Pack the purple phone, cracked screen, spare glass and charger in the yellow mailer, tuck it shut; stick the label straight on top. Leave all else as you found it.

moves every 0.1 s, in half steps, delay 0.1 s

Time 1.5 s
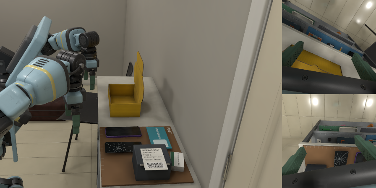C526 R454636467501600500460500592110e416600403 L451649579500600500460500591110e390617620

hold
R500496500 L500496500
R498486500e494484501 L498484500e510510502
R498472500e492468500 L498470500e516510501
R498460500500500498500e490456500 L498460500500500498500e515498499
R498452500e489450502 L500452500e512488492
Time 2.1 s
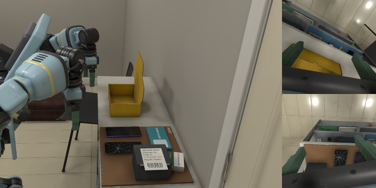C526 R453630467502600500460500592110e415594403 L450643579500600500460500591110e392617620

R500448500e491450504 L500448498e511480488
R500454500e493454505 L500454498e508476489
R500460500e493456503 L500460500e504474493
R500460500e495456503 L500460502e499468494
R502460500e495456503 L502458500e497462493
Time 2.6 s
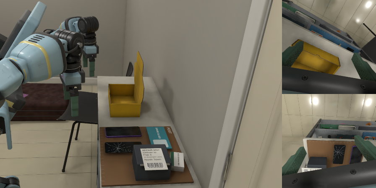C526 R453617467502600500460500592110e413581404 L450630579500600500460500591110e393610617

R502458500e495458503 L502460500e497460493
R500462500e496458501 L500462500e495460493
R500460500e496458501 L500460500e497460493
R500456500e495456503 L500456500e495458493
R500460500e497458504 L500460500e495458495
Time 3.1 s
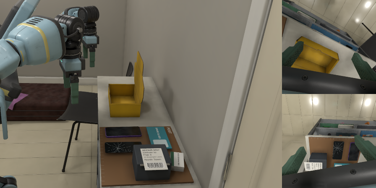C526 R453606467502600500460500592110e412569405 L450619579500600500460500591110e393599615

R500462500e498458502 L500462500e495460495
R502458500e497456504 L502460500e497458493
R502462500e497458504 L502462500e497460495
R502474500e500462500 L502474500e496466499
R502488500500500502500e502476500 L502488500500500502500e498480500
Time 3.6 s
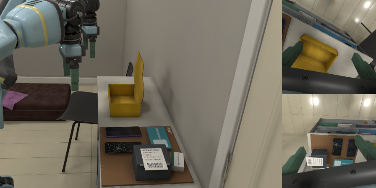C526 R454596467502600500460501592110e411558405 L450609579500600500460500591110e391589614

Re504492501
hold
hold
hold
hold
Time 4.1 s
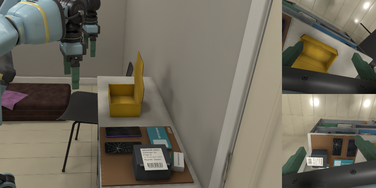C526 R454596467501600500460500592110e412557405 L451609579499600500460500591110e391588614

B501501499
L500500500 B506506495
B513512489
B520518484
B526523479
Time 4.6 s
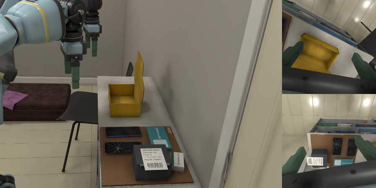C526 R455596469501600500463500593110e411557409 L455609581500600500462500593110e397588619

R503500505 B530528475
B534531472
B537533470
B539534469
B539534468
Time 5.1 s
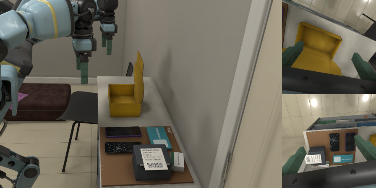C526 R461596479501600500471500596110e412557421 L472609590499600500471500596110e415588631

B537533469
B534531472
B530527476
B526523479
B520518483
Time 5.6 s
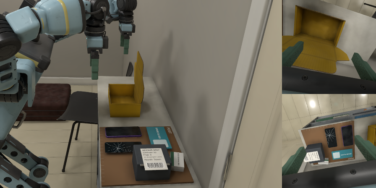C526 R470596489501600500482500598110e414557439 L493609599499600500482500598110e443588647

B513513488
B507507494
hold
hold
hold
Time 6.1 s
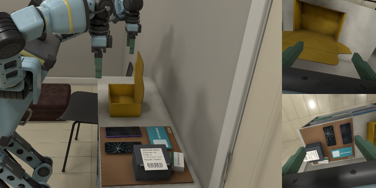C526 R471596490501600500484500599110e415557442 L497609600499600500484500599110e448588649

hold
hold
hold
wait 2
E509504
E528512
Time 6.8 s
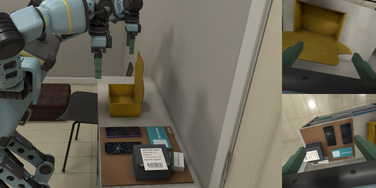C526 R471596491501600500484500599110e415557442 L497609600499600500484500599110e448588649

E546519
E549520
E535514
hold
hold
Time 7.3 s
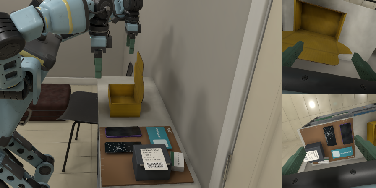C526 R471596491501600500484500599110e415557442 L497609600499600500484500599110e448588649

hold
hold
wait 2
R496514489503508492500 L495502503491492505460e496500512
R490530476509516483500 L491504507482484509460
R482548463518522475500 L486506512471472516460
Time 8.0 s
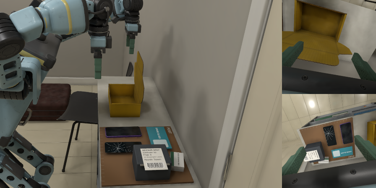C526 R471598489504600501488499599110e411560437 L496609600497600496480504598099e448589651

R480564458525526468500 L482510513460464520460
R487566470527522472500 L485510518458462522460
R493560483524516477500 L489508519460464522471e479538557
R495552491521512483500 L493508517462466520500
R498542498516506488500 L496508515464466521500
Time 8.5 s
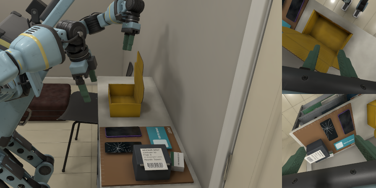C526 R467614482530593520504478597110e406596416 L492612604487591459448529580034e443599666

R502534502511502494500 L498506516465468519500
R508540511513502496500e574634508 L501506520462466520500
R518558527516498501500e570628519 L504508525456462525500
R521564534514496504500e542590519 L508508526453462529500
R519548533507496507500e521532509 L510510528457468528500
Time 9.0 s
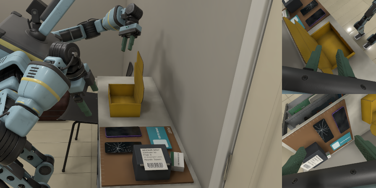C526 R470627486534588533503464593110e422629417 L493614610490566426419538545034e434613680

R516530529501496508500e506478499 L510508526461474526500
R516524525498496512484e518472503 L512506524464478525500
R517520523496496514500e549506520 L514508525468480523500
R518520527494496513500e573532536 L518508525468480523500
R520522529492496515500e576530542 L518508525468480523500
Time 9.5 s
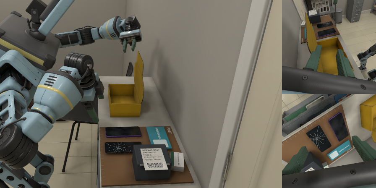C526 R475634493525591533503465594094e432629421 L496616617498536407405527513034e427624686

R524526540484494524500e594518559 L526510530461476526500e479566507
R531526549477494533500e610502576 L531512537455474529500e480586497
R533524550473494532500e599488578 L531514535461478526500e483574493
R527520545472494526500e577468567 L522508526473484518500e489550494
R524520542472492524500e563448561 L511502510486492510500e495526495
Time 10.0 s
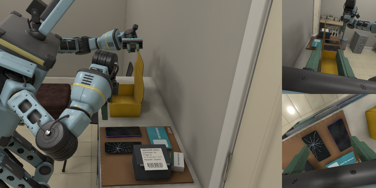C526 R482641505500599515505485599094e456628439 L503618625513504401401503487034e422640686

R523524546471488520500e554440557
R522538552479480505500e542452553
R518552555489472490500e525472534
R510546542502474484500e507488509
R502528525510480485500e495494493
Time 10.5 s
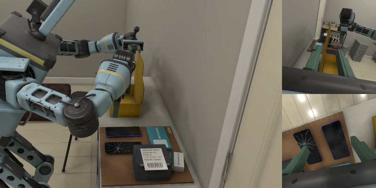C526 R488650518494600495488504599094e466617451 L504619626515500401401500485034e422641686

R499514508509490491500e490504484
R500504502
hold
L500500502
hold
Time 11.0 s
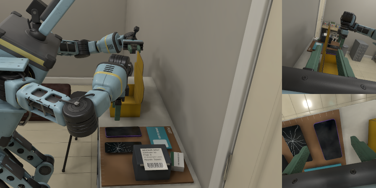C526 R488652520500600500482500598094e465618449 L504619626515500401401500485034e422641686

hold
R508518499
R520538501
R532562501500498500500
R538576500
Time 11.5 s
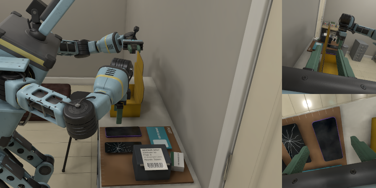C526 R492660520500600500482500598094e465622449 L504619626515500401401500485034e422641686

R530572501
R518560501500500498495
R510546500
R504538499
R500522500500500500495
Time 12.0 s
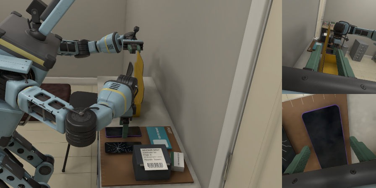C526 R497675520500600500481500598089e465629450 L504619626515501401401500485034e422641686

hold
hold
R499506504502498500495
hold
R499504504502500502495
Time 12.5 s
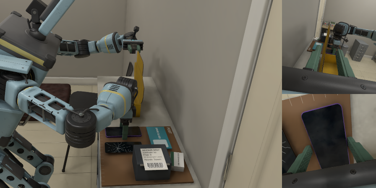C526 R497675520501600499481501598080e465629450 L503619626515501401401500485034e422641686

hold
R499504504504500501495
hold
R497504504502498500495
hold
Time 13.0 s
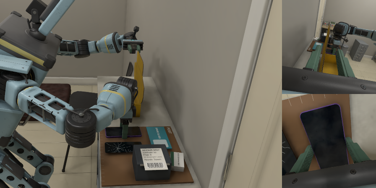C526 R497675520501600499481501598072e465629450 L503619626515500401401500485034e422641686

hold
hold
R498486510
R499462520e510478512
R499428530
R498410536500498500500
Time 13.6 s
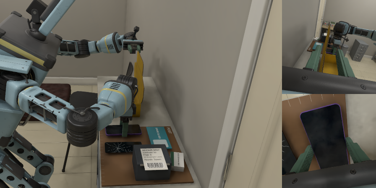C526 R497670523501600500481500598072e467625453 L504619626515501401401500485034e422641686

R497422534500484500500
R496448524500470500500
R498472514502458500500
R498484510502448500500
R499492506500444500500
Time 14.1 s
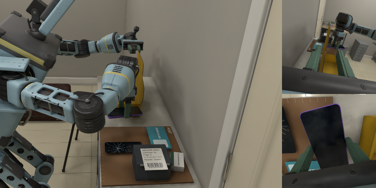C526 R496655529500600500457500590072e470620459 L504619626515500401401500485034e422641686

R497494506500444498500e503492507
R497496506500446498500e500486500
R497496506500446500500e500476500
R497498508502446500500
R496498510502444500500
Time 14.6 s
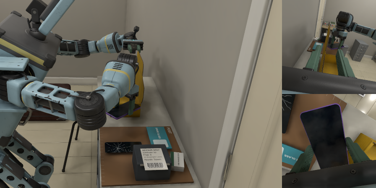C526 R496654531500600500418500557072e471617460 L504619626515500401401500485034e422641686

R498500512500444498500e505500509
R498500514500446498500e506498513
R497500518500446500500e506498513
R498498528502448500500e509496522
R495500560502460500500
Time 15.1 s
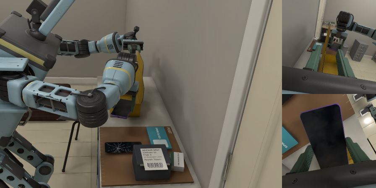C526 R495654535500600500400500509072e472616464 L504618626515501401401500485034e422641686

R493500594500474500500
R493500620500484500500
R494498627500490498500
R493498624500492498500e514488618
R494498616502492500500e505488610
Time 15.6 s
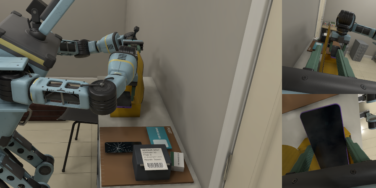C526 R493654563500600499401500489072e479615491 L504619626515500401401500485034e422641686

R496498592502494500500e498492587
R497500558e497496558
R500498528
R501498508
hold
